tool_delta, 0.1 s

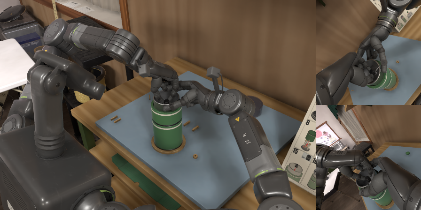R 2 547 782, -92 38 14, 16 1 99, 78, tips 15 2 124, 24 94 125, 6 95 125, -10 40 66, -22 39 60. L -8 555 793, 1 100 2, -92 2 -38, 3, tips 15 -33 123, 16 -58 123, 6 -44 73, -10 -40 65, -22 -39 59. Base. Camera 745, -4 59 81, 100 6 0

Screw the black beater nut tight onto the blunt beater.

R500500500500500500495t500505500i500499500m501500500r500500500l500500499 L505503500498500486497t502482494i503516493m500500497r500500498l501499497 B500500500
